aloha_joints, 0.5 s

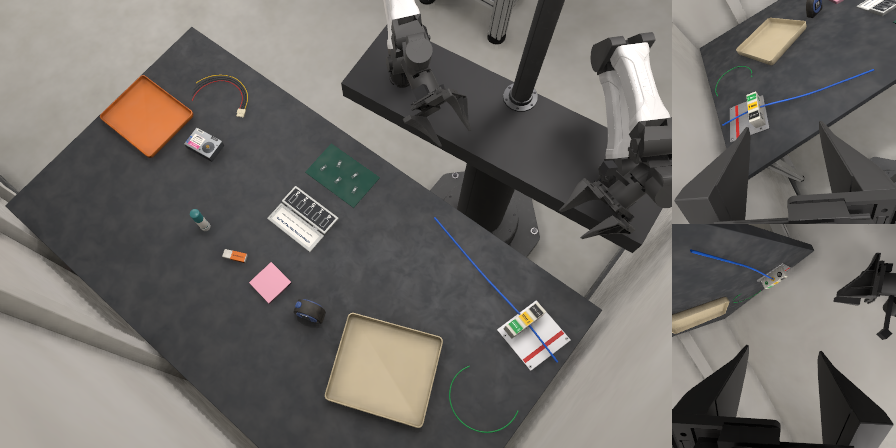R joints 46 -49 156 -3 79 30, 226 -54 1021, 53 81 -25, -63 57 53, 75. L joints -40 -63 156 52 41 120, 267 273 1011, 78 -33 -54, -50 -84 -21, 75. Camera 879 232 2269, -24 -29 -93, -57 81 -10
[-0.696, -1.106, 2.726, 0.900, 0.723, 2.088, 1.00, 0.796, -0.859, 2.729, -0.045, 1.383, 0.530, 1.00]

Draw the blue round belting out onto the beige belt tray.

[-0.609, -1.031, 2.699, 0.891, 0.779, 2.073, 0.80, 0.761, -0.906, 2.731, -0.016, 1.390, 0.531, 1.00]
